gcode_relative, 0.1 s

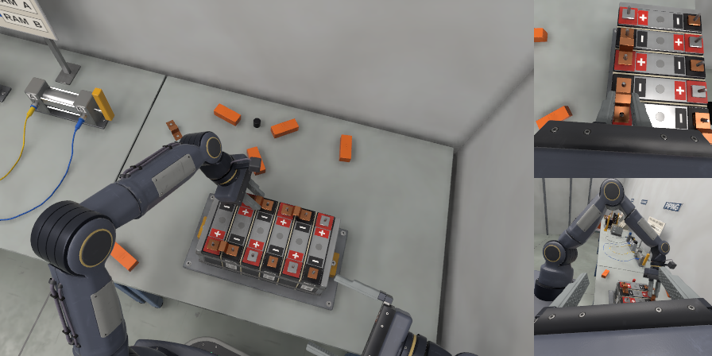R 305 -122 382, 4 99 -14, 92 2 38, 110. L 524 108 162, 9 -55 -83, -99 -16 0, 23. Base. Camera 164 -43 1099, 41 15 -90, 42 -91 4

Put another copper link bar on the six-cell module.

T2 G91 G1 X0.0 Y0.0 Z0.0 A0.0 B0.0 C0.0 S0.0
